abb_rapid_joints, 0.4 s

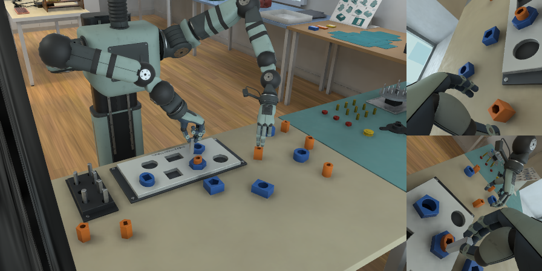R joints 112 15 65 97 29 -17 -81, 457 74 127, -1 0 -100, 10 99 0, 7, tips 13 29 104, 20 49 105, 5 48 105, -8 35 49. L joints 141 46 0 105 -2 -16 -76, 498 320 83, 0 0 -100, -76 65 0, 60, tips 13 -3 104, 20 -76 105, 5 -76 105, -8 -34 55. Torso joints 716. Base. Camera 1344 -406 698, -75 44 -49, 50 87 1
T_ROB_R: MoveAbsJ [111.9,14.8,64.9,96.6,29.3,-17.1,-80.7], vmax, fine, tool0;
T_ROB_R: g_MoveTo 6.6;
T_ROB_R: Set_thumb [12.5,29.1,103.8];
T_ROB_R: Set_index [19.9,48.9,105.0];
T_ROB_R: Set_middle [4.9,47.7,105.0];
T_ROB_R: Set_ring [-8.1,35.0,48.5];
T_ROB_L: MoveAbsJ [140.9,45.9,-0.2,104.7,-2.2,-16.0,-76.2], vmax, fine, tool0;
T_ROB_L: g_MoveTo 60.0;
T_ROB_L: Set_thumb [12.9,-2.9,104.3];
T_ROB_L: Set_index [19.8,-75.5,105.4];
T_ROB_L: Set_middle [5.2,-75.6,105.2];
T_ROB_L: Set_ring [-8.3,-33.9,55.4];
Set_torso [715.7];
Set_base [0.0,0.0,0.0];

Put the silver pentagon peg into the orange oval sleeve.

T_ROB_R: MoveAbsJ [110.1,10.8,64.4,93.5,28.4,-16.1,-80.7], vmax, fine, tool0;
T_ROB_R: g_MoveTo 0.0;
T_ROB_R: Set_thumb [12.6,34.7,102.2];
T_ROB_R: Set_index [19.0,47.0,104.4];
T_ROB_R: Set_middle [4.8,45.5,103.6];
T_ROB_R: Set_ring [-8.1,35.0,48.4];
T_ROB_L: MoveAbsJ [140.9,45.8,-0.1,104.8,-2.2,-15.8,-76.2], vmax, fine, tool0;
T_ROB_L: Set_thumb [12.8,-2.9,104.2];
T_ROB_L: Set_index [19.8,-75.3,105.4];
T_ROB_L: Set_middle [4.9,-75.0,105.0];
T_ROB_L: Set_ring [-8.2,-33.9,55.8];
